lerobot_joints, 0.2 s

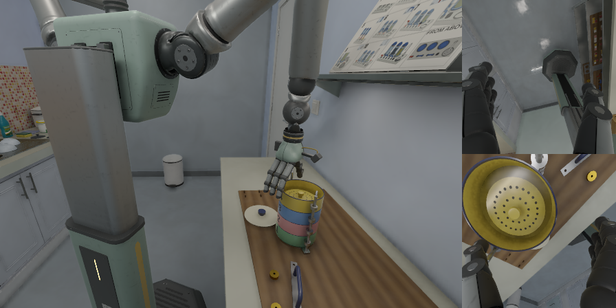R joints 15 129 -79 135 -23 -3 -56, 140 -522 1041, 1 0 -100, -90 43 0, 126, tips 0 -85 139, 23 83 141, 0 83 141, -23 84 141. L joints -8 140 22 113 -73 48 -136, 430 361 1371, 0 0 -100, 0 -100 0, 126, tips 0 76 145, 23 -74 147, 0 -74 147, -23 -74 147. Torso joints 906. Base. Camera -500 -547 1367, 88 31 -35, 34 -94 2
{"right_j1.pos": 14.9, "right_j2.pos": 129.3, "right_j3.pos": -79.3, "right_j4.pos": 134.7, "right_j5.pos": -22.7, "right_j6.pos": -2.8, "right_j7.pos": -55.8, "right_grip.pos": 100, "right_thumb_x.pos": 0.0, "right_thumb_y.pos": -84.5, "right_thumb_z.pos": 139.1, "right_index_x.pos": 23.0, "right_index_y.pos": 83.4, "right_index_z.pos": 141.1, "right_middle_x.pos": 0.0, "right_middle_y.pos": 83.4, "right_middle_z.pos": 141.1, "right_ring_x.pos": -23.0, "right_ring_y.pos": 83.6, "right_ring_z.pos": 141.1, "left_j1.pos": -8.4, "left_j2.pos": 140.0, "left_j3.pos": 22.4, "left_j4.pos": 112.6, "left_j5.pos": -73.4, "left_j6.pos": 47.9, "left_j7.pos": -135.8, "left_grip.pos": 100, "left_thumb_x.pos": 0.0, "left_thumb_y.pos": 75.7, "left_thumb_z.pos": 144.9, "left_index_x.pos": 23.0, "left_index_y.pos": -74.1, "left_index_z.pos": 146.5, "left_middle_x.pos": 0.0, "left_middle_y.pos": -74.1, "left_middle_z.pos": 146.5, "left_ring_x.pos": -23.0, "left_ring_y.pos": -74.1, "left_ring_z.pos": 146.5, "t1.pos": 906.0, "forward.pos": 0.0, "left.pos": 0.0, "turn_left.pos": 0.0}

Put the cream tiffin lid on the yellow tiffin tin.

{"right_j1.pos": 14.9, "right_j2.pos": 129.4, "right_j3.pos": -79.5, "right_j4.pos": 134.6, "right_j5.pos": -22.6, "right_j6.pos": -2.7, "right_j7.pos": -56.0, "right_grip.pos": 100, "right_thumb_x.pos": 0.0, "right_thumb_y.pos": -84.8, "right_thumb_z.pos": 138.9, "right_index_x.pos": 23.0, "right_index_y.pos": 84.4, "right_index_z.pos": 140.1, "right_middle_x.pos": 0.0, "right_middle_y.pos": 84.0, "right_middle_z.pos": 140.9, "right_ring_x.pos": -23.0, "right_ring_y.pos": 84.6, "right_ring_z.pos": 141.0, "left_j1.pos": -8.4, "left_j2.pos": 140.0, "left_j3.pos": 22.4, "left_j4.pos": 112.6, "left_j5.pos": -73.4, "left_j6.pos": 47.9, "left_j7.pos": -135.8, "left_grip.pos": 100, "left_thumb_x.pos": 0.0, "left_thumb_y.pos": 75.7, "left_thumb_z.pos": 144.9, "left_index_x.pos": 23.0, "left_index_y.pos": -74.1, "left_index_z.pos": 146.5, "left_middle_x.pos": 0.0, "left_middle_y.pos": -74.1, "left_middle_z.pos": 146.5, "left_ring_x.pos": -23.0, "left_ring_y.pos": -74.1, "left_ring_z.pos": 146.5, "t1.pos": 906.0, "forward.pos": 0.0, "left.pos": 0.0, "turn_left.pos": 0.0}
